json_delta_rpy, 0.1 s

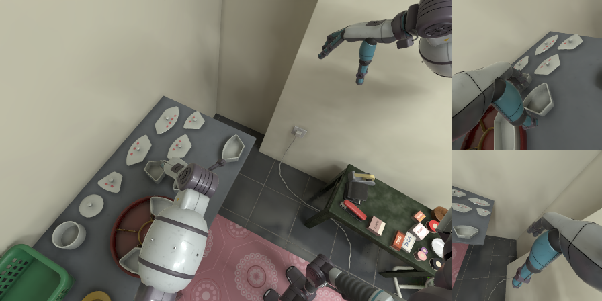R 597 -327 407, 0 0 -100, 100 0 0, 119, tips 21 -14 152, 30 130 154, 6 130 155. L 712 226 83, 0 -2 -100, -98 -19 1, 86, tips 21 -5 153, 34 -111 155, 9 -111 155. Base. Camera 396 352 898, 34 -35 -87, -64 -77 7

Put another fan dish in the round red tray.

{"left": {"position": {"x": 3.3, "y": -5.0, "z": -2.3}, "rotation": {"roll": -0.2, "pitch": -0.2, "yaw": 4.4}}}
